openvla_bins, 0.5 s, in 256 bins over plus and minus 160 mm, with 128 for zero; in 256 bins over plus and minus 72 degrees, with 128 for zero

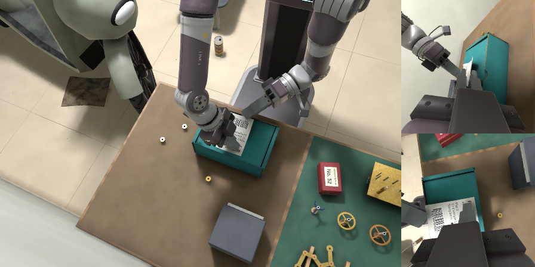R 92 32 885, 51 51 69, -39 85 -35, 0. L 134 -56 904, -81 56 14, 23 10 97, 12. Base. Camera 926, -9 -42 -91

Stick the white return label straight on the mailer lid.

134 108 125 128 128 128 0 171 117 111 130 129 128 33 128 128 128
